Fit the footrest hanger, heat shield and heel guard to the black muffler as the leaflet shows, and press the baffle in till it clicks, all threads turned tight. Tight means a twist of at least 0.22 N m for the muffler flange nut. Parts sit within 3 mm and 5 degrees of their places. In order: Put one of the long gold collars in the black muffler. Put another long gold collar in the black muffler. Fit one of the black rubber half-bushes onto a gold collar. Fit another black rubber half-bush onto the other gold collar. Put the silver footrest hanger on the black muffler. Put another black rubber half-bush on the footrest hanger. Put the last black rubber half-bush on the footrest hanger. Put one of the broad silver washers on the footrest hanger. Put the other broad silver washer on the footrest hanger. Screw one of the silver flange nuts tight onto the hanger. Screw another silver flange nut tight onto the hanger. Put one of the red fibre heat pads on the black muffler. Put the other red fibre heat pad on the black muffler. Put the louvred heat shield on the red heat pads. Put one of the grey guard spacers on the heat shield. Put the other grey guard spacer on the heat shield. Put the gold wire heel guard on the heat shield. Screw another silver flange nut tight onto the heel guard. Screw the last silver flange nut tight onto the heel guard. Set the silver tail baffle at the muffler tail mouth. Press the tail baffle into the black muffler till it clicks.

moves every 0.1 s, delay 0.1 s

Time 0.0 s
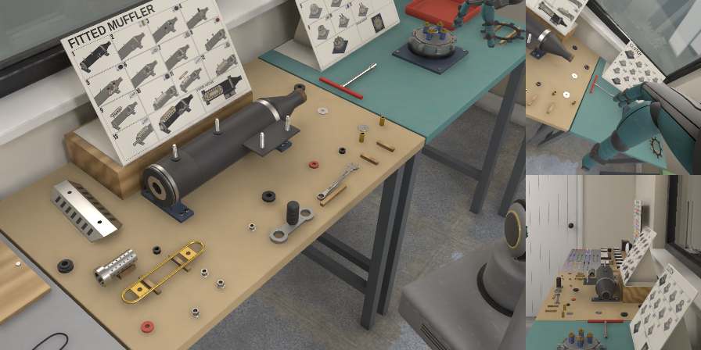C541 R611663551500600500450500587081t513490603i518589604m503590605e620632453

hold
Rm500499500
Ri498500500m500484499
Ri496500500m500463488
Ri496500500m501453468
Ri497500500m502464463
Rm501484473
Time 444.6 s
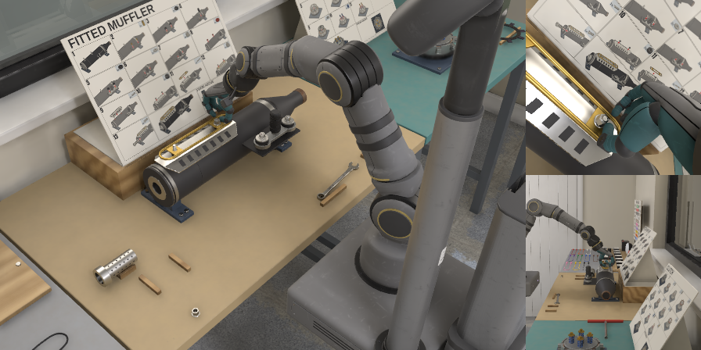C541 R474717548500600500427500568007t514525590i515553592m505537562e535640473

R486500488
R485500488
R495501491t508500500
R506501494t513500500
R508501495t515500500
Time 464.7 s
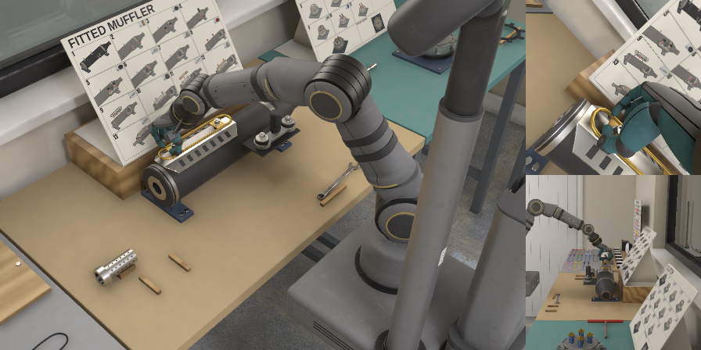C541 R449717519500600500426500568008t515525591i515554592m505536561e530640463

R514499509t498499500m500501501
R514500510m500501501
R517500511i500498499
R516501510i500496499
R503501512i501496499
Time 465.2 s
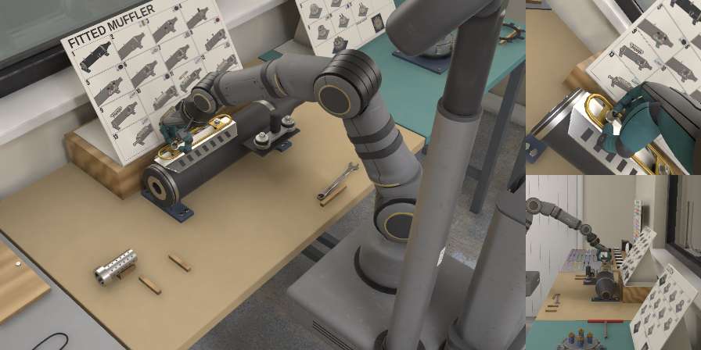C541 R455717521500600500426500568009t515525590i514557592m505537562e534638463

R490500515
R485500510i500500499
R486500500i500501500
R488499492
R488499490
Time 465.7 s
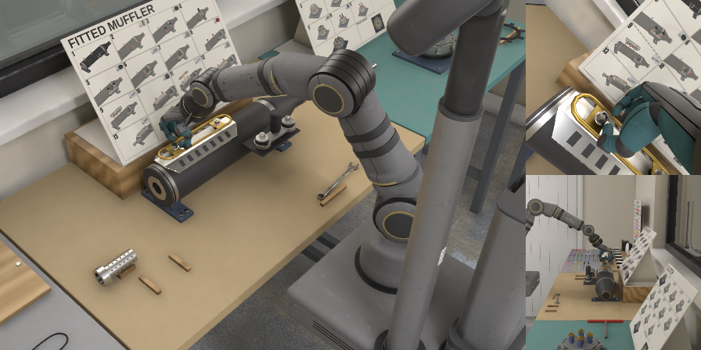C541 R452717525500600500426500568008t515525591i515554591m506537562e531640466

R486500489
R485500487500500500500t506501499
R493501484t509502499
R501501482t511503498
R507501490t512505497
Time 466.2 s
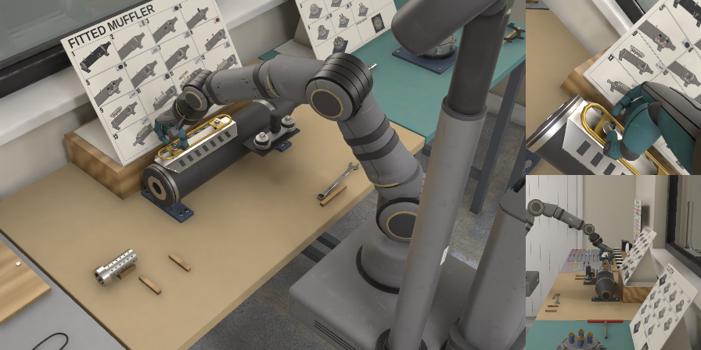C541 R450717521500600500427500568011t507522592i515554592m505537562e530640464

R513500502t503502499
R514499509t499500500
R514500510t497499501
R517500511i499498500
R516500510i500496499
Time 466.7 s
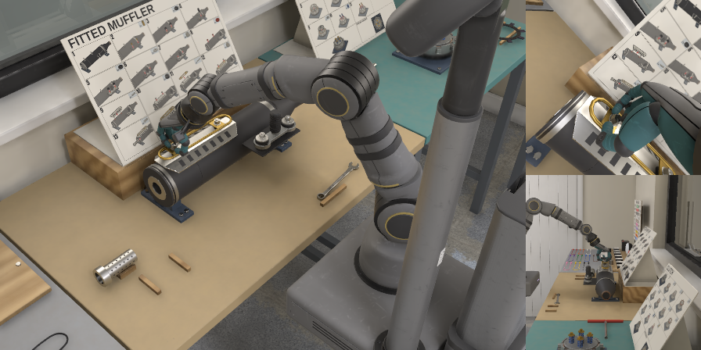C541 R453717520500600500426500568009t516526590i515557592m505537562e533638463

R504501513i500495499
R490500516i500498499
R485500510
R486500499i500501500
R488499492
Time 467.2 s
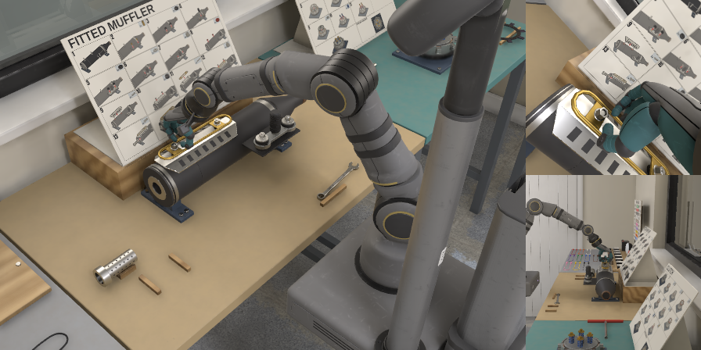C541 R454717525500600500427501568007t515525590i515553591m506537562e532639466

R488499490
R486500489
R485500487t506501499
R493501484t509502499
R501501482t511504498
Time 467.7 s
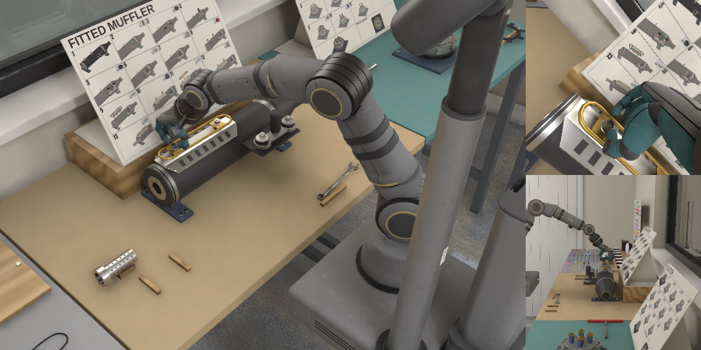C541 R450717523501600500427500568010t506523592i515554591m506537562e529641465

R508501491t511505497
R513500502t502501499
R514499509t499499500
R514500510t497499501
R518500512
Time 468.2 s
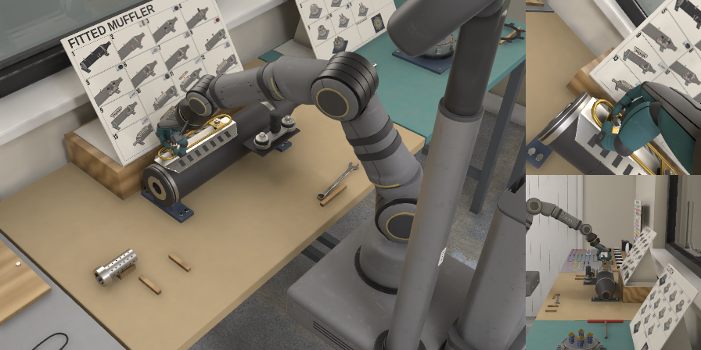C541 R452717519500600500426500568008t517526590i515555592m505537562e532639462

R516500510i500496499
R503501513i500495499
R490500515i500498500
R485500510
R486500500i500501500
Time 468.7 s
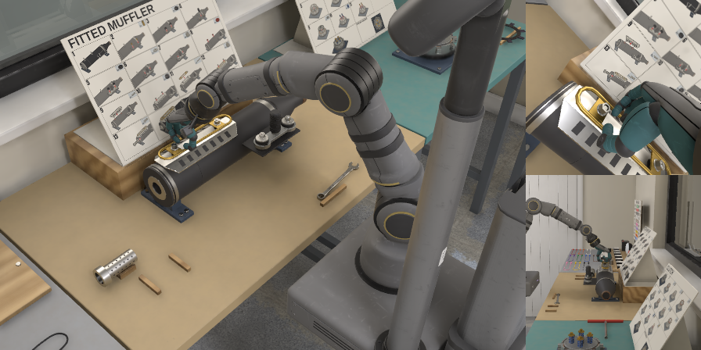C541 R455717524500600500427500568008t515525591i515553592m506537562e533639465

R488499492i500501500
R488500489
R485500488
R484500488t506501499
R486500490t509502499
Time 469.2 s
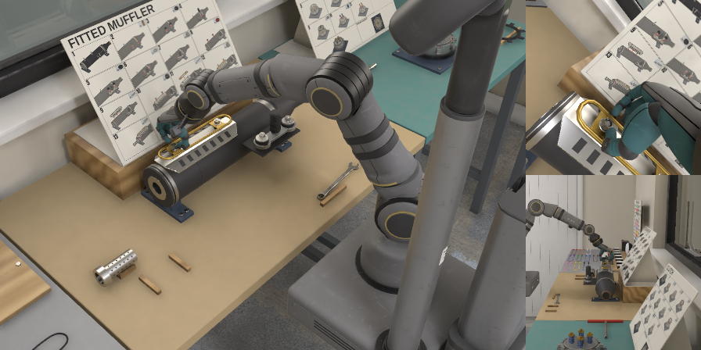C541 R451717523500600500427500568009t507524591i515554592m506537562e530640465

R488501492t511503498
Rt513505497
Rt511507495
Rt502501499
Rt498499501
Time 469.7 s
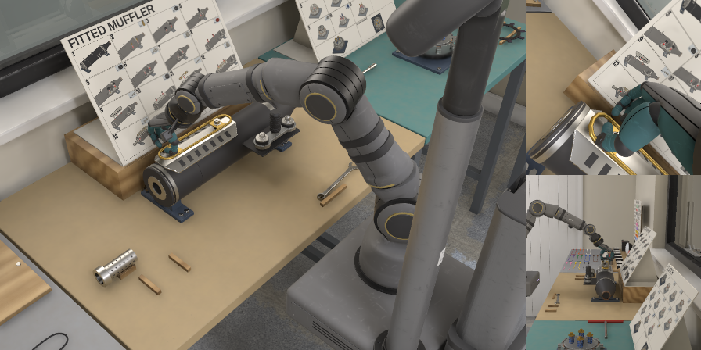C541 R446717520500600500426500568007t517526590i515554592m506537562e528641464

Rt496498502
R501499501t497499501
hold
hold
R501500501
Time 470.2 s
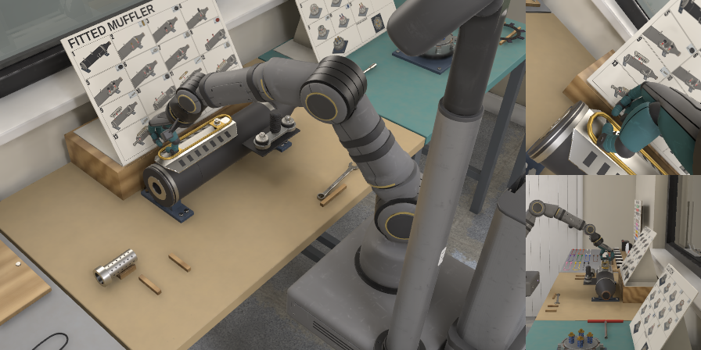C541 R447717521500600500427500568008t515525591i515554592m506537562e528641464

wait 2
R507500494
R514500489
R516500493
R514499503
R513499509
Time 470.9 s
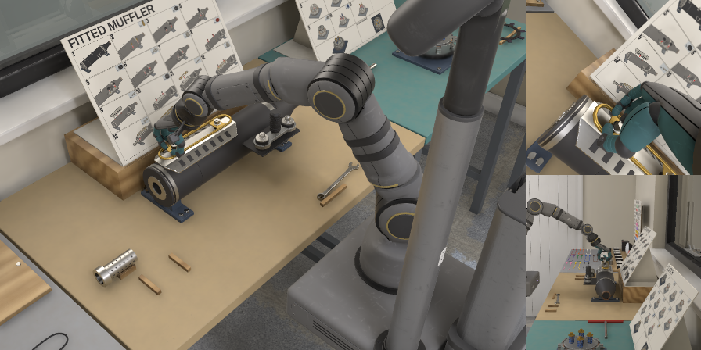C541 R451717518500600500427500568008t515525591i515554592m506537562e531639462

R514500510
R516501510
R515501510i500497500
R504501513
R490500516i500498500
